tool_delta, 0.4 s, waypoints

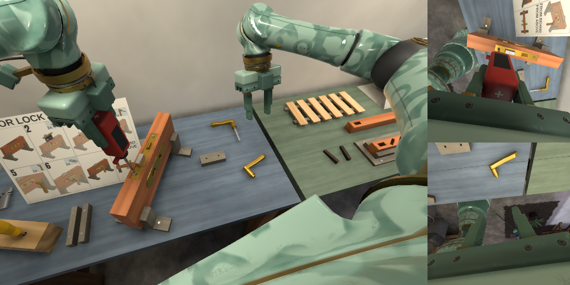R 127 386 399, 14 93 -35, 92 1 40, 48. L -215 298 253, -1 100 1, 15 -1 99, 42. Base. Camera 674, 0 80 60, 100 0 0

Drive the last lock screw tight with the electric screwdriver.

R501499500500500500500 L500501511500499501490 B500500500
